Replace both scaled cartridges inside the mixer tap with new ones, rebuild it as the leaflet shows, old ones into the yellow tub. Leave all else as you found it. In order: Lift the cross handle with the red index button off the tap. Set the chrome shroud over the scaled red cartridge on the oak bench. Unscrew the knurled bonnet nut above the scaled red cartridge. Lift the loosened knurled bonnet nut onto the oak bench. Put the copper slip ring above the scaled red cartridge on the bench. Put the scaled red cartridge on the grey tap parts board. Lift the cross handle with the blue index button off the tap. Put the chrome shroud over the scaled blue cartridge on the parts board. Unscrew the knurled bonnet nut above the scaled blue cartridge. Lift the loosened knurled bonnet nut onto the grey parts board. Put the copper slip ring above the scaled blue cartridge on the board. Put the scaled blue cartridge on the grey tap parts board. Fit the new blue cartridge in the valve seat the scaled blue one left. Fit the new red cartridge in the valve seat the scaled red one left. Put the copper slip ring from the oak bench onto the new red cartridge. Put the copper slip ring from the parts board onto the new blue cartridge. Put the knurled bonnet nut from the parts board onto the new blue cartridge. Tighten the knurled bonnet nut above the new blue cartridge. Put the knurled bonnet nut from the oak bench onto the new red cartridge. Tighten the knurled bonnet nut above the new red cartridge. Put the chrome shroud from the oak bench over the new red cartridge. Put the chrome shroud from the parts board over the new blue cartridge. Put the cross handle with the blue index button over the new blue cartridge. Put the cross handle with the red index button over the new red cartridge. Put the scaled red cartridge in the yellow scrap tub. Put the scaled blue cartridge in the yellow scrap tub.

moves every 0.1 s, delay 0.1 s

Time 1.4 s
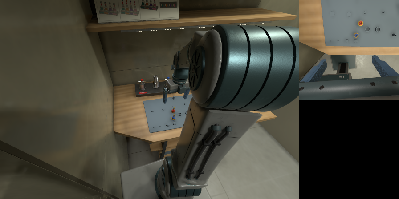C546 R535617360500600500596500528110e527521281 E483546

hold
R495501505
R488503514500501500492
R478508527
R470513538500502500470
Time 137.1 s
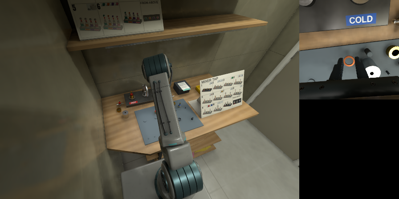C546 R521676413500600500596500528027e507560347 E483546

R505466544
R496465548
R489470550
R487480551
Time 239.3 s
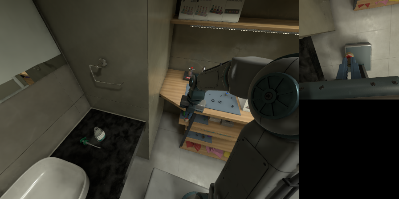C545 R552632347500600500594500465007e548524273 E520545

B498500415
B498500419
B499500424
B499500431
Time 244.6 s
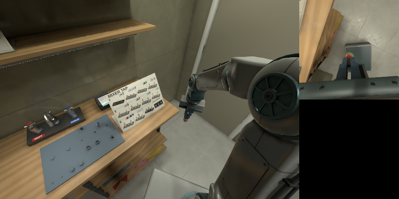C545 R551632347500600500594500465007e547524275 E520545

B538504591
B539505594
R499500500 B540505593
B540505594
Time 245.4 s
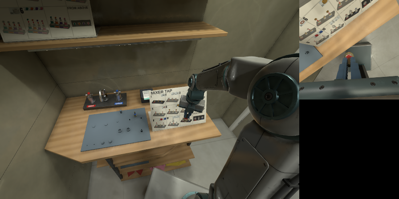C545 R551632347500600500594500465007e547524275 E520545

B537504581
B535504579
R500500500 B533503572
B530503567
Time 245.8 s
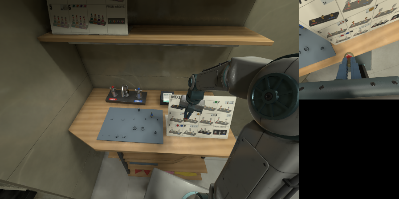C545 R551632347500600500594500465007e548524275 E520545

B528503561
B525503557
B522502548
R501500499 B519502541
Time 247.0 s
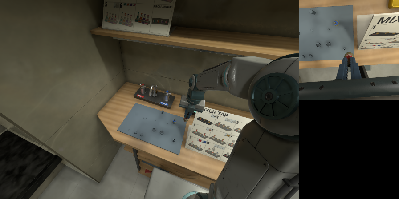C545 R552632347500600500594500465007e548524273 E520545

hold
R496502512500502500500 B500500500
R492505525500505500500
R490511541499509500500
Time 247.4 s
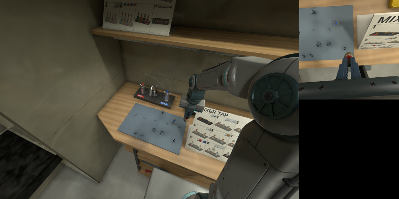C545 R551632350500600500593500463007e548526278 E520545

R492515550500512500500
R496518555500514500500
R500520555501515500500
R506522554501516500500
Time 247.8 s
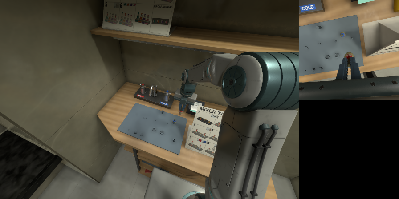C545 R548638369500600499585500448007e547535297 E520545

R512523552501516500500
R521522548501517500500
R529522544501518500500
R540519536501519500500
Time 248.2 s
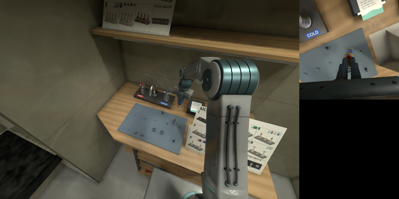C545 R554647389500600499572500430007e549548314 E520545

R548517527501520500500
R555513516501520500500
R557510507500520500500
R558506499500519500500
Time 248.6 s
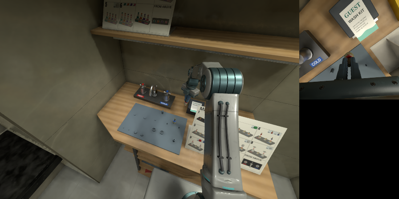C545 R573654398500600500550500413007e556558322 E520545

R557505493500519500500
R557503487501519499500
R556503483500519499500
R555503479500518500500
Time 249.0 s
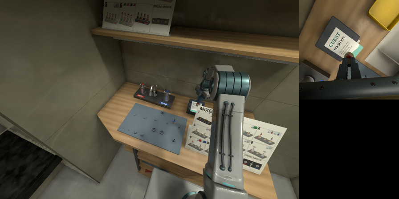C545 R596656395500600500525500403007e566560321 E520545

R553505476500517500500
R552507474500516500500
R550510474500515500500
R549516475500514500500
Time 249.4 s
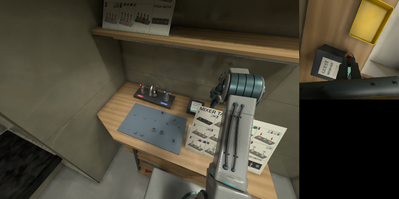C545 R617658386500600500502500400007e575561319 E520545

R546520477500512500500
R535520483500509500500
R524515489500506499500
R511509495
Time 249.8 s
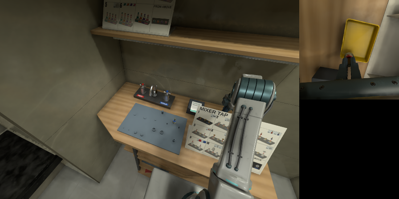C545 R633666378499600500487500401007e583565319 E520545

R504502498
hold
hold
R500500500
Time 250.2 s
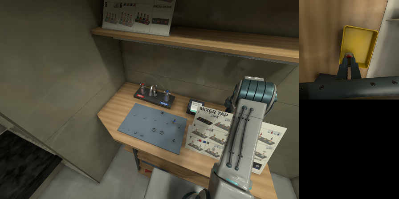C545 R635667377500600500486500401007e584566319 E520545

R504502497
R511507493
R515511491500501501500
R514513492
R509516495
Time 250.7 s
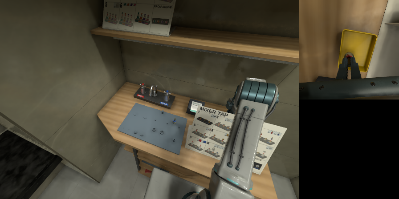C545 R639670374499600500485500401007e587568319 E520545

R503523498
R500527499
R500524500
R500517500
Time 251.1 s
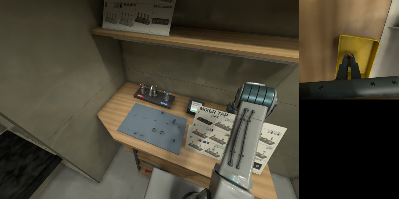C545 R641679373499600500485500401007e589573320 E520545

R500512500
R500508500
R500504500
hold
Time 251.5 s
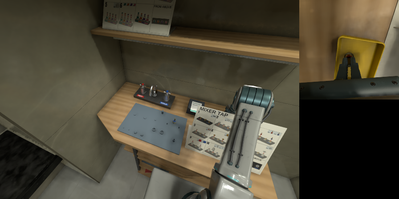C545 R641683373500600500485500401007e590575321 E520545

hold
R500503500500500500525
hold
hold
hold
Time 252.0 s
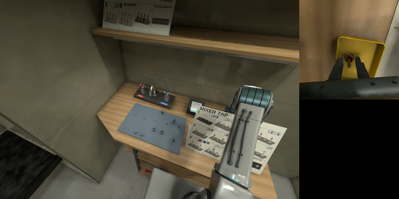C545 R641684373500600500485500401032e590576321 E520545

R500492500
R500481500
R498470501
R495464503
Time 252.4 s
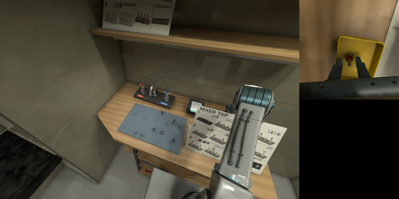C545 R641679373500600500485500401032e589572320 E520545

R486465509
R473471517
R460481522
R452489525
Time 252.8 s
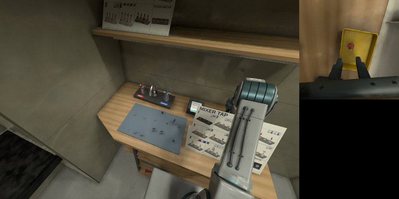C545 R633667378500600500485500401032e581565320 E520545

R449494524500500500504
R447496523
R446498521
R446499520
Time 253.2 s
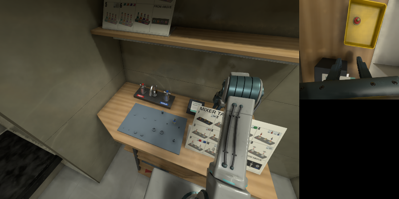C545 R610664388500600500485500401036e570563323 E520545

R445500518
R445499516
R444500512
R443500507
